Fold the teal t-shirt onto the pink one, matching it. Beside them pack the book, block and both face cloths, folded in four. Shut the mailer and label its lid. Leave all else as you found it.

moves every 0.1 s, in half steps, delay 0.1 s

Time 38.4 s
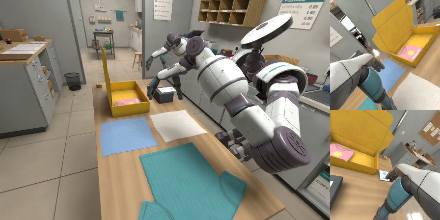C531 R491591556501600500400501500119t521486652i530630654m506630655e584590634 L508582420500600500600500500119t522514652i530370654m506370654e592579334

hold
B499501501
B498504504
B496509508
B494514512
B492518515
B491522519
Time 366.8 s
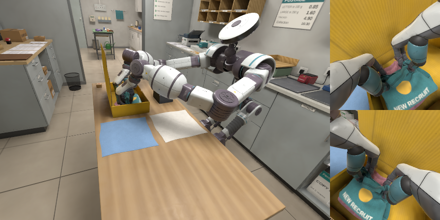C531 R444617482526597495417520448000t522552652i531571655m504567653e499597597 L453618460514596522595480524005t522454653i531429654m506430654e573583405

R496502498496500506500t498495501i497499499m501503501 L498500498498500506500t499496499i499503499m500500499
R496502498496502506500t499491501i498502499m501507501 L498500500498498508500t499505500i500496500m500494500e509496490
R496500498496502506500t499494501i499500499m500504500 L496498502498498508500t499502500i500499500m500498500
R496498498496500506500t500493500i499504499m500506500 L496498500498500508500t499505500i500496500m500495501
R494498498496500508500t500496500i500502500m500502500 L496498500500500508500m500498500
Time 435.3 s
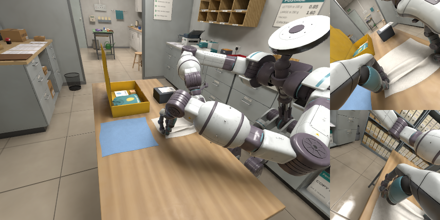C531 R560627425500600501539501408000t524554651i536567653m506565652e550559560 L513626409500600499540499408000t521451654i529436655m504440653e622590342

R505486488 L503492490t505457479
R509476480 L505478482m503510494
R511474477 L509472480
R511478477e495480478 L509472480t506460480
R511482477 L507478480
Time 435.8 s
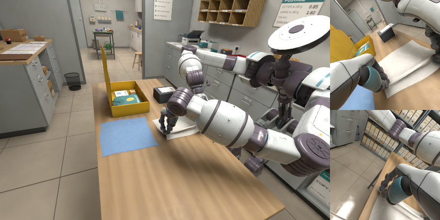C531 R562622421500600501539501408000t524554651i536567653m506565652e550557556 L515622405500600499540499408000t520448653i530438655m503439653e623589340

R511486475 L507484480
R509488475 L507490480
R509490475 L507490478
R512490473 L509490478
R510492473 L509492478e513490487
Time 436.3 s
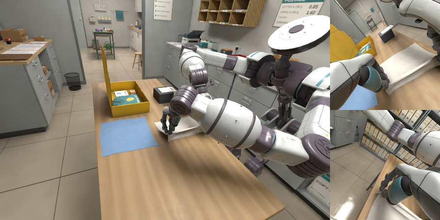C531 R565618414500600501539501408000t524554651i536567653m506565652e548554550 L517618400500600499540499408000t520448653i530438655m503439653e625587337

R510496473 L507496476
R507498474e496492472 L505498480
R505500486e499490488 L503500488
R502500496e500496498
hold
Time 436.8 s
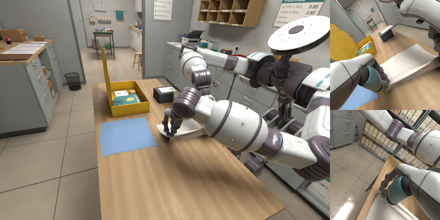C531 R566617408500600501539501408000t524554651i536567653m506565652e547552543 L518617395500600499540499408000t520448653i530438655m503439653e628587335

L502504502
hold
hold
hold
hold
hold
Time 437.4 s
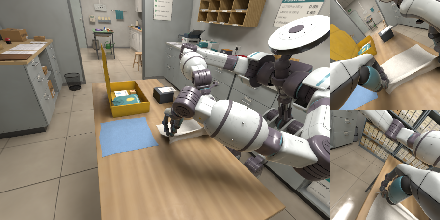C531 R567617409500600501539501408000t524554651i536567653m506565652e547552543 L519617395500600499540499408000t520448653i530438655m503439653e628586335

R498512502 L498512502
R498524504 L498524502
R498528504 L498530502
R498526504 L498526502
R498524504 L500522502
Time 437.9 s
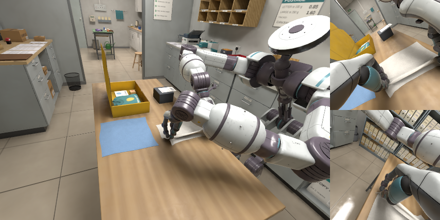C531 R566621409500600501539501408000t524554651i536567653m506565652e547555544 L518621396501600499540499408000t520448653i530438655m503439653e628588335

R498522504 L500520502
R500516502 L500516500
R500510500t502529486m501493497 L500512500t506461481
Rt501521491i493485494m501496498 Lt505471487i499516492m503507496
Rt499504499i494495499m500502501 Lt503492496i500502498m502498499
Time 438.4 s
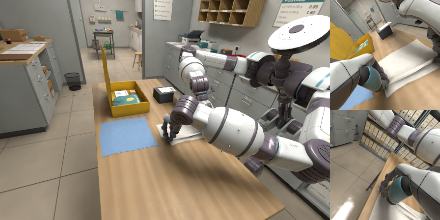C531 R566626410500600501539501408000t524554651i536568653m506565652e547557544 L518626396500600499540499408000t520448653i530438655m503439653e629591335

R500502498t498492502i496503501m500506502 Lt502506500i501492500m502490501
Rt500490502i497504501m500506502 Lt501509500i501490500m501490501
Rt501490502i498504500 Lt501510500i500491500m502491501
Rt500495501 Lt500505500i500493500
Rt500499500 Lt500501500i500498500m500499500
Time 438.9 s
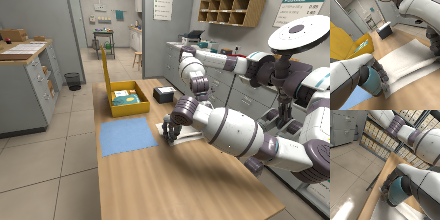C531 R566627410500600501539501408008t521543653i530572654m506572655e546558544 L518626396500600499540499408010t521457653i530427654m506427654e629591335

Rt500499500i500502500m500502500 Lt500502500i500498500m499498500
Rt500497500i500503500m500503500 L500500498t500503500
R500500498t500498500i500501500m500502500 L500500496
R502500496t500496500i500504500m500504500 L502500494t500505500i500496500m500496500
R502502494t500498500i500502500m500502500e500490492 L502500494t500502500i500498500m500498500
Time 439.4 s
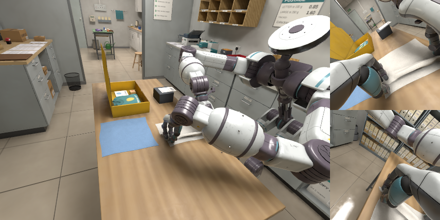C531 R566626410500600501539501408013t521541653i529575654m506575655e546558544 L518626396500600499540499408015t521460653i530425654m506424654e629591335

R502502492t500496500i500505500m500504500e499494490 L502500494t500505500i500495500m500495500
R504500492t500498500i500502500m500502500e498498492 L502500494t500502500i500498500m500498500e502498494
R504502494t500496500i500504500m500504500 L504506494t500505500i500495500m500495500
R500500492t501498500i500501500m500502500 L501498490t500502500i500497500m500498500
R502504492t500495500i500504500m500505500 L504504492t500505500i500495500m500495500
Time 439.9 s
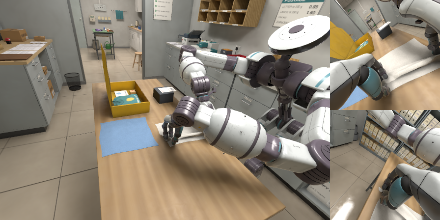C531 R567626407500600501539501408024t521536653i530580654m506580655e546556542 L519626394500600499540499408028t521466653i530418654m506418654e630590334

R502500492t500498500i500502500m500502500 L502500492t500502500i500498500m500498500
R504500492t500495500i500504500m500504500 L502500492t500505500i500496500m500495500
R504500492t501498500i500502500m500501500 L502500492t501502500i500498500m500498500
R502500492t501494500i500505500m500504500 L504500492t501505500i500496500m500495500
R502500492t501497500i500502500m500502500 L504500492t500502500i500498500m500498500
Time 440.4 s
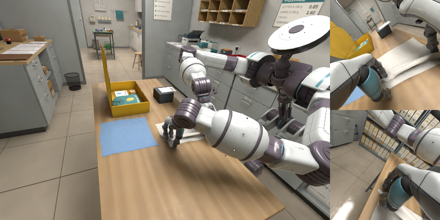C531 R568627405500600501539501408033t521531653i530584654m506584654e546557540 L520626392500600499540499408037t521470653i530413654m506413654e631591333

R502500494t500494500i500504500m500505500 L504500492t500505500i500496500m500496500
R502500494t500499500i500502500m500502500 L502500494t500502500i500498500m500498500
R502500494t500497500i500505500m500505500 L502500494t500505500i500495500m500496500
Rt500499500i500502500m500502500 L502500494t500502500i500498500m500498500
R500500498t500496500i500504500m500505500 L502500494t500505500i500496500m500496500
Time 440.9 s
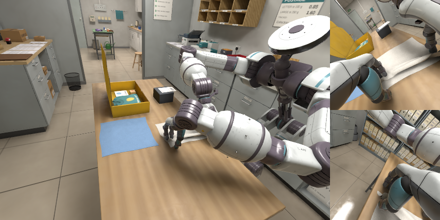C531 R568627404500600501539501408045t521525653i530590654m506591655e546557538 L521626390500600499540499408049t521476653i530407654m505407654e632591332

Rt500499500i500501500m500501500 L502500496t500502500i500499500m500498500
R500494498t500496500i500504500m500504500 L502494498t500505500i500496500m500496500
R502486500t500498500i500502500m500501500 L500488498t500502500i500499500m500499500
R502478500t500495500i500504500m500504500 L500480498t500505500i500496500m500496500
R500476500t500493500i500507500m500507500e502482498 L502476498t500507500i500493500m500493500
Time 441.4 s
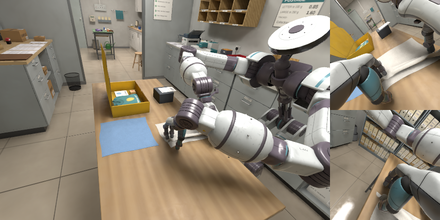C531 R569625403500600501539501408052t521522653i530594654m506595655e546556538 L521625389500600499540499408057t521481653i530404654m505403654e633590332

R500484500t500491500i500509500m500510500 L500484500t500510500i500490500m500490500
Rt500490500i500510500m500510500 L500494500t500510500i500489500m500489500
Rt500489500i500511500m500510500 Lt500510500i500490500m500490500
Rt500491500i500509500m500508500
hold
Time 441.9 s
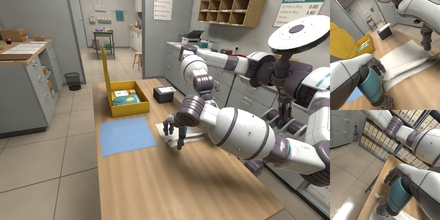C531 R569622403500600501539501408082t521507653i530610654m505609655e546554538 L521622389500600499540499408086t521495653i530388654m505388655e632589332

L500500500
R498494504500504500500t500498500i500501500m500502500 L504494492500494500500t500502500i500499500m501499500
R495482510498510500500t500498500i500502500m500502500 L513482479502484502500
R493472514498516500500t500497500i500502500m500503500 L520472469502476502500i500498500m500498500
R491470514498518500500i500502500 L524470469502472502500t501502500i500497500m500497500e546484465
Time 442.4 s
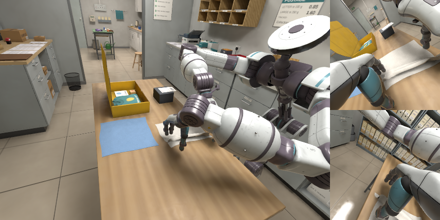C531 R568619405500600500534500406092t521502653i530614654m505614655e546552540 L523619386500600500547500412092t521498653i530386654m506386654e635588330

R491474516498518500500t500498500i500503500m500503500 L522472473502472502500
R487476517498518500500t500498500 L521478475504472502500t500503500i500498500m500497500
R487480517498518500500t500497500i500503500m500503500 L519480479504472502500
R485484517498518500500e510478531 L519482481502472500500t500503500i499497500m500497500
R485486519496518500500t500498500i500503500m500503500 L517486487502474500500t500501500m500499500e535490480
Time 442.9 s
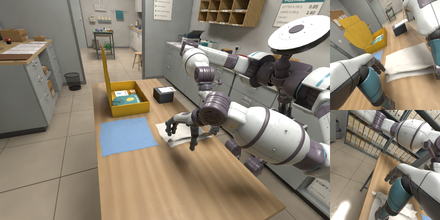C531 R565613409500600498517498402100t521498653i530618655m505618655e548547547 L529613379498600502569502427099t521502653i530383654m506382654e647585321

R485490519498518498500t500498500e508490531 L516492495502474502500t500503500i500497500m500497500
R481492521498522500500t500497500i500503500m500503500e508494527 L514492501502472502500t500502500m500498500
R481504525500526500500e510490531 L516504505500472500500t500503500i500498500m500497500
R476502527500528500500t501498500i500502500m500503500 L516504507500472500500
R470500528500530500500t501498500 L517498511500470500500t500502500i500498500m500497500
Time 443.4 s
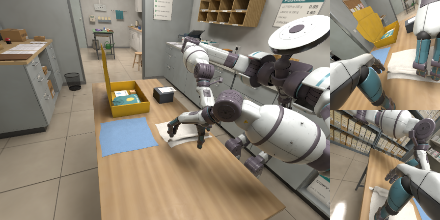C531 R560612415500600497496497400108t521494653i530622654m505622655e551543555 L533612378497600502585503448107t521506653i530378654m506378655e655583317

R468500532500530500500t500497500i500502500m500503500 L519500513500470500500i500498500
R466502538502530500500t500498500 L523504515500472500500t500502500i500498500m500498500
R464504538502530500500t500498500i500502500m501502500e512494529 L523506515500472498500i500498500m500498500
R462504534500530500500e512494529 L521506515500470498500t500502500i500498500m500498500
R462504532500530500500t500498500i500502500m500503500e511496523 L521504517498470500500m500498500
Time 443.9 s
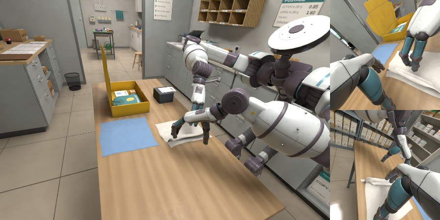C531 R551612423500600497471497404114t521490653i530625654m506625655e555542564 L538612382497600502596503471113t521509653i530375654m506375655e660582315

R464508532502530500500 L521506517498472500500t501502500i500498500m500498500
R466506526502530502500t500498500i500502500m500503500 L517506517500472500500m500498500
R469506520502530502500 L515508519500470498500t500502500i500498500m500497500
R471508514502530500500t500498499i500502499m500502499 L511508517500470498500e482494507
R475510509502530500500 L507508516498472498500t500502500i500499500m500498500
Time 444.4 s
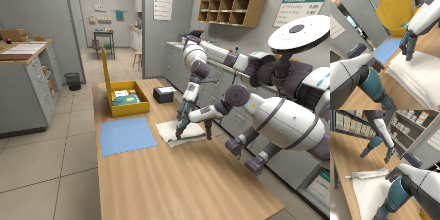C531 R542613431499600498445498417119t521488652i530627654m506629655e557542569 L543613386498600501600502499119t522512652i530372654m506372655e660582315

R480512503500528502500i500503499m500501500 L503514518498474500500
R484518497500526502500t500499500e491500477 L497518526500476500500m500499500
R488528493502524500500e488502471 L490528531500476500500
R491534489502522500500e486508469 L486534539498476500500i500499500
R492532494500516502500e489512475 L488532533498482498500
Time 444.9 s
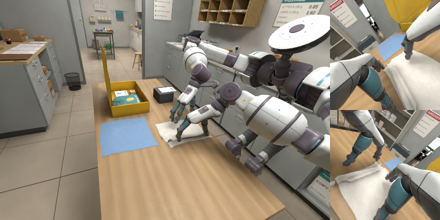C531 R536619431499600499424499435119t521486652i530628654m506630655e555543565 L543619393498600500597502526119t522514652i530371654m506370655e652583318

R496516498500508502500e495506490 L493516518
Re500496498
hold
hold
hold
